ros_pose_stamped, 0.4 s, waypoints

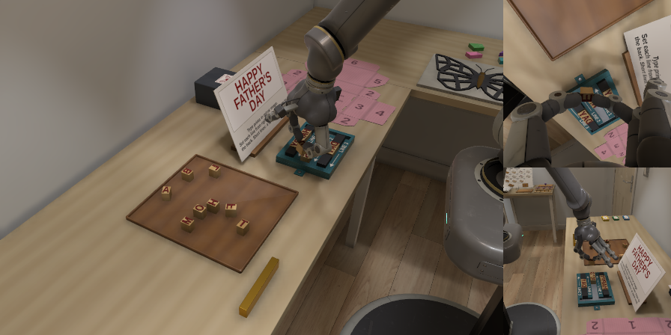R 483 -118 92, 16 -12 -98, 75 -63 20, 16, tips 0 -21 158, 30 110 169, 0 18 160, -30 106 171. Camera 294 713 697, 28 -73 -63, -93 -36 0
pose: {position: {x: 0.4828, y: -0.1178, z: 0.0922}, orientation: {x: 0.902, y: 0.420, z: 0.046, w: 0.090}}
gripper: {position: 0.0162}
thumb: {thumb_x: 0.0000, thumb_y: -0.0214, thumb_z: 0.1582}
index: {index_x: 0.0303, index_y: 0.1096, index_z: 0.1692}
middle: {middle_x: 0.0000, middle_y: 0.0181, middle_z: 0.1602}
ring: {ring_x: -0.0303, ring_y: 0.1063, ring_z: 0.1707}

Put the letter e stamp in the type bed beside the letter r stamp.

pose: {position: {x: 0.4691, y: -0.1747, z: 0.0825}, orientation: {x: 0.817, y: 0.565, z: 0.066, w: 0.097}}
gripper: {position: 0.0014}
thumb: {thumb_x: 0.0000, thumb_y: -0.0185, thumb_z: 0.1570}
index: {index_x: 0.0303, index_y: 0.1142, index_z: 0.1658}
middle: {middle_x: 0.0000, middle_y: 0.0133, middle_z: 0.1581}
ring: {ring_x: -0.0303, ring_y: 0.1062, ring_z: 0.1708}
